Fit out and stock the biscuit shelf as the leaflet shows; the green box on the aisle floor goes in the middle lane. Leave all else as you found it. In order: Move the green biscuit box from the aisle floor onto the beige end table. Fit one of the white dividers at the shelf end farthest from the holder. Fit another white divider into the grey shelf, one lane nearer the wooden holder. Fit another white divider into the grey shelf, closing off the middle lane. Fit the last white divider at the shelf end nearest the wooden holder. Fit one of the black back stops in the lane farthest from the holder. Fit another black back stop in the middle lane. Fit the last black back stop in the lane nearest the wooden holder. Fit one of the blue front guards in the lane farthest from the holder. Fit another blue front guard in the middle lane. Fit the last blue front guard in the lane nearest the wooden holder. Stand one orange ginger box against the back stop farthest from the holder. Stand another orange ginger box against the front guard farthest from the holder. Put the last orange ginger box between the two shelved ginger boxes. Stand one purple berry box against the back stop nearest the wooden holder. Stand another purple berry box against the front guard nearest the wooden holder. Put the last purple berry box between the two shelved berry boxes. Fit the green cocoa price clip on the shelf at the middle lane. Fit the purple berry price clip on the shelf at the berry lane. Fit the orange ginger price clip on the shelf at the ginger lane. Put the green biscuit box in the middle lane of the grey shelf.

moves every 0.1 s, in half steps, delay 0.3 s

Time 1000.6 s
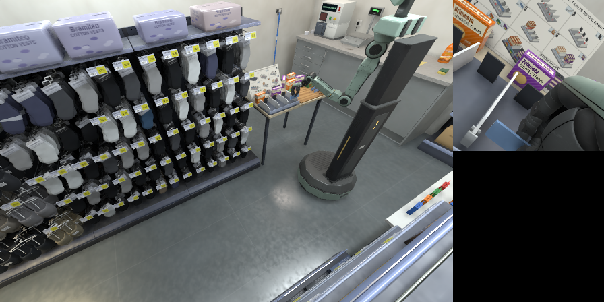C545 R651750677500600503455498589000t520547648i531565650m508564649r486551567e734722602

R389498444501500502500
R390498445
R399502449
R413506457
R444510473
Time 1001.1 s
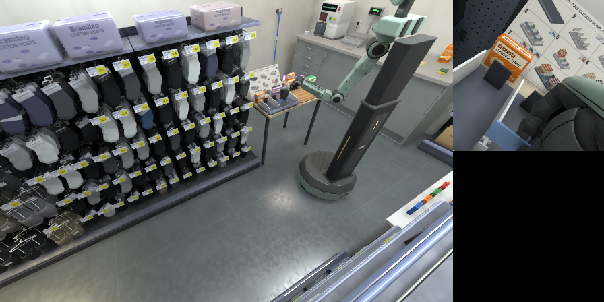C545 R620749661500600503454497589000t520547648i531565650m508564649r486551567e715717605

R474514488
R493510497
R500502500
R503500501499500503500
hold
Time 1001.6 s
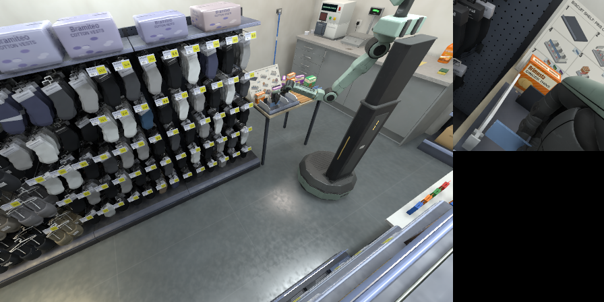C545 R601752652500600503454497589000t520547648i531565650m508564649r486551567e701712604

R500502500
R500506500507496503500
R502510499510492505500
R502512499
R502512499
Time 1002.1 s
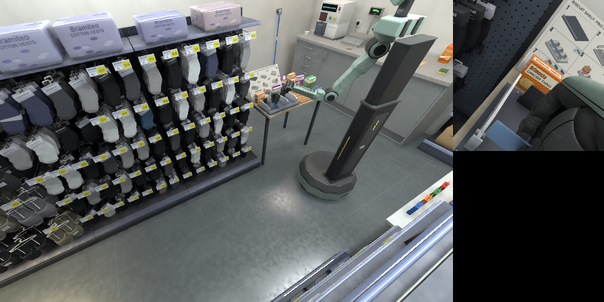C545 R601752652498600503454496589000t520547648i531565650m508564649r486551567e702712604

R500514500
R500516500
R500522500
R500530500
R500532500
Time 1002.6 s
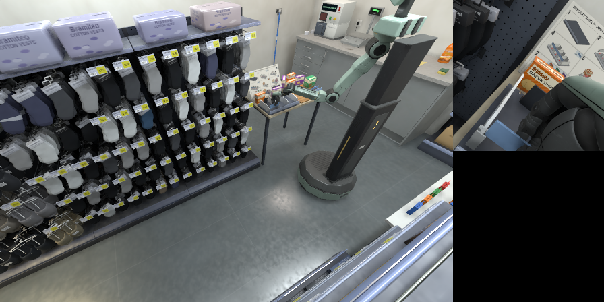C545 R601756652496600508451491587000t520547648i531565650m508564649r486551567e705714603

R500532500
R500526500t501512496i498493497
R502520499
R502512499
R501506502
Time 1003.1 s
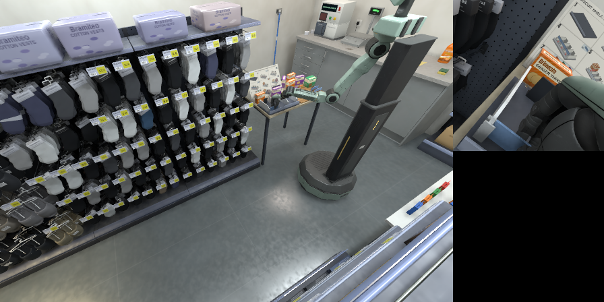C545 R601763652496600507451492587000t520547648i531565650m508564649r486551567e705714603

R501504502
hold
hold
R502502499t501506499i499497499m500497499
Rt501500500i500500501m500499500
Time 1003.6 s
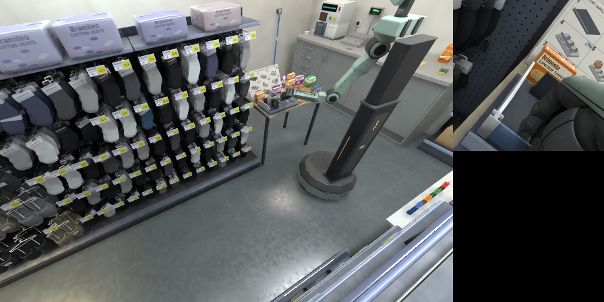C545 R601766652496600508451491587000t520547648i530565649m508564649r486551567e705714603

Rt500499500i500501500m500501500
R501502502
Rt500499499i500501499m500501499
R500500500i500501500m500501500
Rt500496500i500505500m500505500
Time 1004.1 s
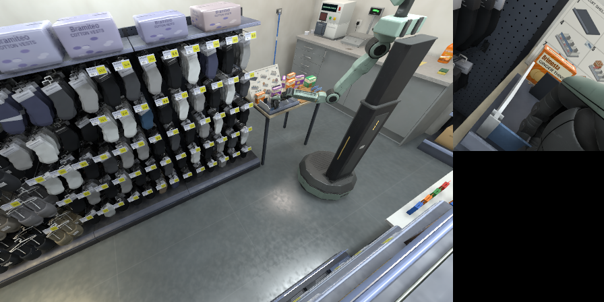C545 R601766652496600508451491587001t520545648i530566650m508565650r486551567e705714603

R500490500i500504500m500504500
R500474500
R507450503m500501500r500499501
R519424512i500501500m500502500r500498506
R543422525r500499507
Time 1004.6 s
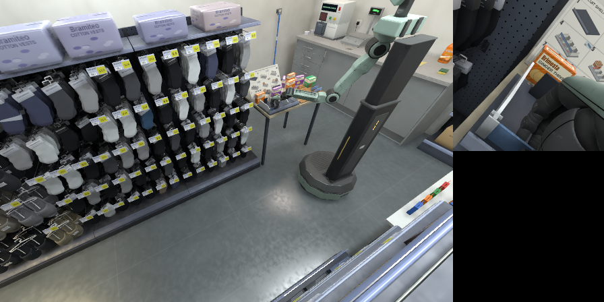C545 R601765652496600508451491587008t520542648i530570649m508569649r486551567e705714603

R576442545499500498500t500499501r500500508
R599468559i501501501m500501501r500499507
R608488566497502499500
R609502567r500499503
R608508566498502497500
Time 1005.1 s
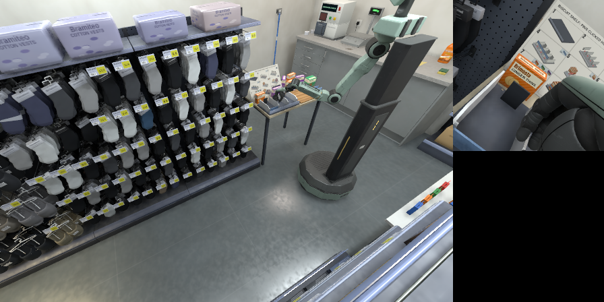C545 R613748659496600507451491587011t520541649i530571649m508571649r486550575e711716604

R607508564
R607508564r500500501
R609508564499502498500
R609508564
R607508564499500498500
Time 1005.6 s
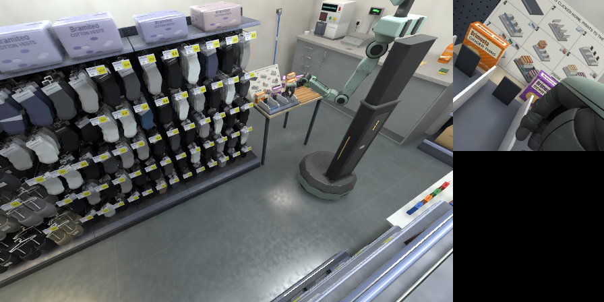C545 R643748677497600505452494587013t519540649i531572650m508572650r486549579e729721604

R607508564
R607508564499502498500
R607508564498502497500
R607510564
R607510564499502498500
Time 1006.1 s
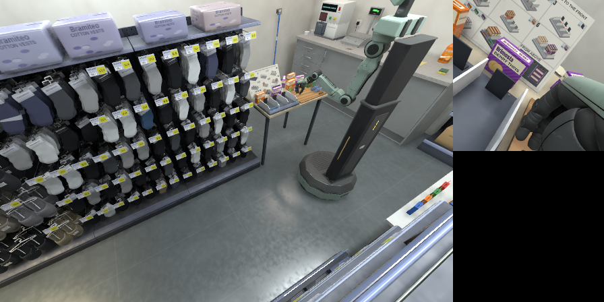C545 R673751694497600504452495588013t519540649i531572650m508572650r486549580e739722601

R608508566
R606506567501502497500
R607508564498502497500
R607508564
R606508562
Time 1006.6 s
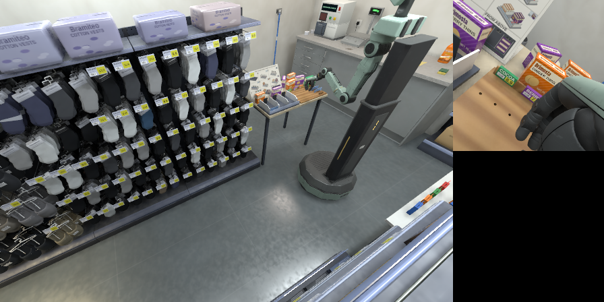C545 R702753712498600502453497588013t519540649i531572650m508572650r486549580e742722606

R600510561499502498500
R585512551
R556518534
R528518516501500497500
R508510505
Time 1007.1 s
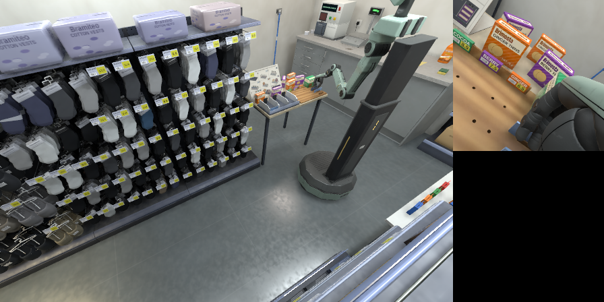C545 R731756729498600500454499589013t519540649i531572650m508572650r486549580e746719620

hold
hold
hold
R500518500
R499534498501502497500t500503500i500497500m500497500
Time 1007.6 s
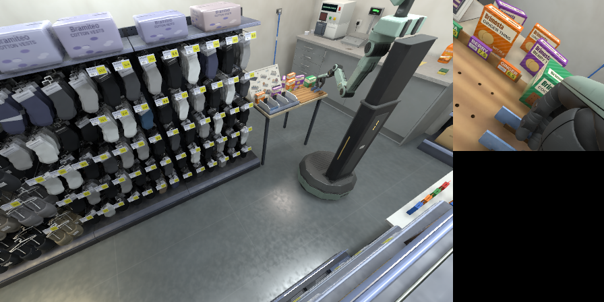C545 R737759733499600500454500589013t519540649i531572650m508572650r486549580e748718624

R499534498t500506500i500494500m500494500
R498522501i500493500
R500512500t500506499i500493499m500494499
Rt500506499i499494499m500495499
Rt500506498i499497499m500497499r500500499
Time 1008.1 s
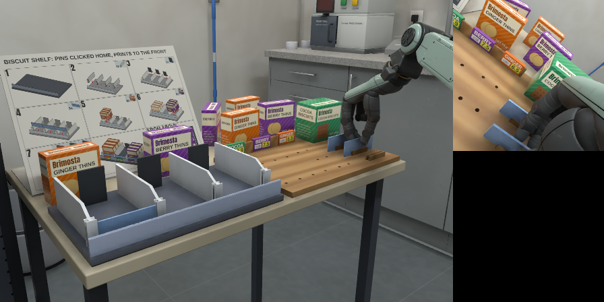C518 R581577507500600500440500580005t520544649i531568651m508568650r486549580e610530401

Rt501511496i498495498m500496498r500500496
Rt502516494i498493497m500494496
Rr500500496
R500496500i498492497m499493497r500500497
R500482500m499493497r500500497
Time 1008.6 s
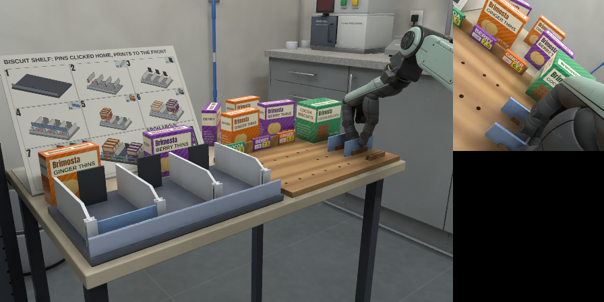C518 R581578507500600500440500580000t520547648i531565650m508565650r486549578e610530401

R497462497r500501497
R480442482r500501497
R460432464
R434446442i499492497r500501497
R414468425
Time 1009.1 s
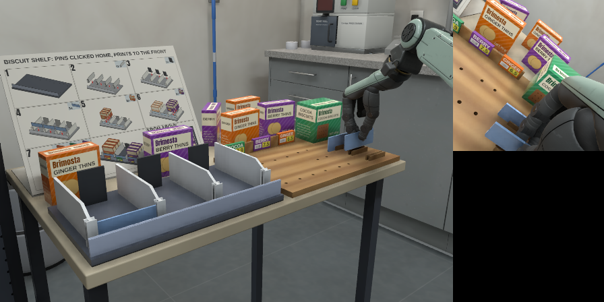C518 R580572507500600500441500580000t520548648i530565650m508565650r486549573e610530401

R405486417r500501497
R404494416501500502500
R404496416
R404496416
R405494417499498503500
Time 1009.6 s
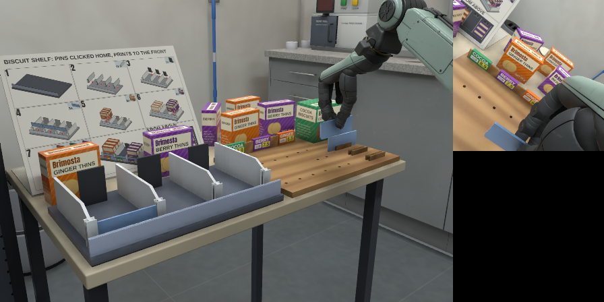C518 R559562488501600501441500581000t520548648i531564650m508565650r486551568e607533391

R405494417
R405496417
R406496417
R406496417501500502500
R405496417
